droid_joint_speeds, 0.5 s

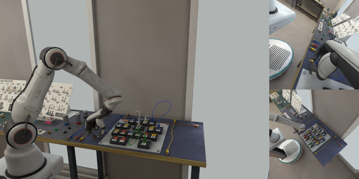R joints 34 24 111 -125 -84 71, 445 -148 877, -9 -1 -100, 11 99 -2, 0, tips 25 51 154, 26 78 157, 9 62 98, -14 58 87, -31 57 79. Torso joints 500. Base. Camera -541 -717 1477, 92 28 -26, 29 -96 -2

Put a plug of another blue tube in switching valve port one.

[0.17, -0.33, 0.37, 0.25, 0.63, -0.70, 1.00, 0.000, 0.007, -0.003, 0.000, -0.006, -0.003, 0.000, 0.002, -0.004, -0.001, 0.001, -0.003, -0.001, 0.001, -0.003, 0.000, 0.000, 0.000, 0.000]
